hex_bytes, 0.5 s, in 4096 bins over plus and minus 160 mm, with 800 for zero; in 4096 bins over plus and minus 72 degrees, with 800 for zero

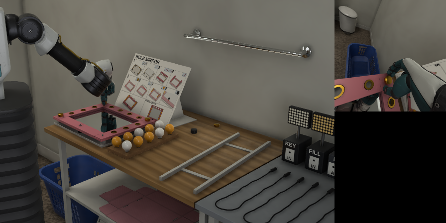R -321 719 2177, 0 100 0, -10 0 100, 34, tips 15 22 124, 24 72 125, 7 71 125, -10 41 66, -21 39 60. Base. Camera 779, 0 34 94, 100 1 0

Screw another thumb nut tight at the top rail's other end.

7FF806817800800800CEB7FF8557FF8007968017FF797801800800800800800800803802801
